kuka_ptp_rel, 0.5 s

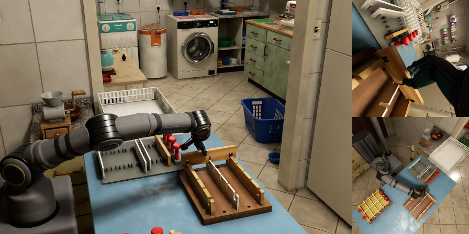R joints 29 61 56 63 -8 49 -96, 643 103 107, 39 4 -92, 2 100 5, 8, tips 12 29 105, 20 49 106, 5 50 105. Torso joints 578. Base. Camera 190 -1015 752, 28 88 -39, 95 -31 -2

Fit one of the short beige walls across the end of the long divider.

PTP_REL {A1 0.11, A2 0.64, A3 -0.18, A4 0.43, A5 -0.09, A6 -0.78, A7 -0.49}
GRIP(0.0)
